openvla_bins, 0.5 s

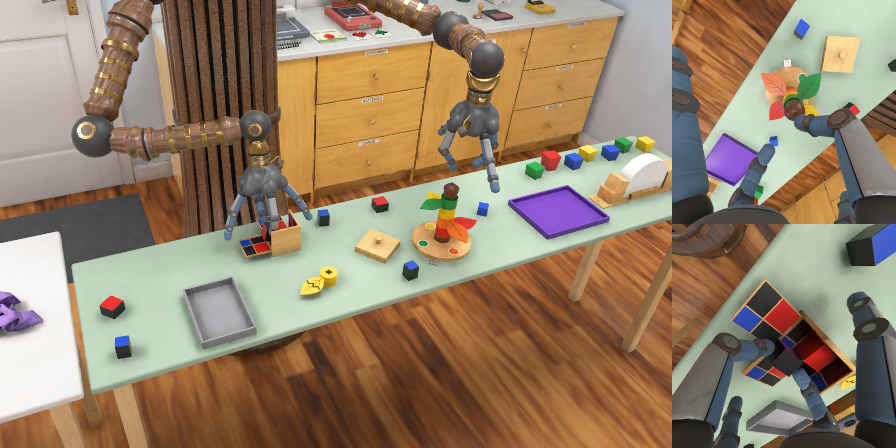R -187 4 1665, 7 91 41, 41 35 -85, 45, tips 0 -32 178, 119 0 176, 0 32 178, -116 0 177. L 338 -158 1568, -4 80 60, -95 15 -27, 47, tips 0 33 179, 146 0 157, 0 -33 178, -146 0 157. Base. Camera 1080, 4 -79 -61

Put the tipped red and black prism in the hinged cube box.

128 126 127 95 135 116 48 128 132 129 149 128 113 128 125 129 104 128 113 128 128 128 128 128 128 61 128 128 128 128 128 128 128 128 128 128 128 128 128 128 128
